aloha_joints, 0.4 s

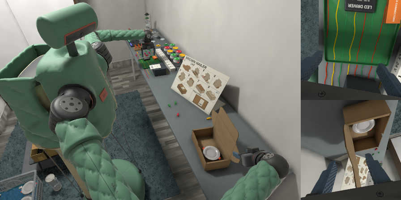R joints 64 53 -67 93 116 -72 -68, 801 -232 209, -11 71 -70, -99 -15 0, 56. L joints 109 116 -116 92 80 -81 -98, 329 962 119, 0 3 -100, 97 22 0, 105. Torso joints 738. Base. Camera 424 -737 989, -5 76 -65, 100 2 -5
[1.905, 2.030, -2.033, 1.611, 1.394, -1.405, -1.716, 0.96, 1.114, 0.917, -1.175, 1.620, 2.031, -1.251, -1.194, 0.50, 0.738, 0.000, 0.000, 0.000]

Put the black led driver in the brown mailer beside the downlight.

[1.937, 1.962, -2.086, 1.332, 1.475, -1.362, -1.803, 0.96, 1.115, 0.918, -1.175, 1.621, 2.032, -1.253, -1.192, 0.50, 0.737, 0.000, 0.000, 0.000]
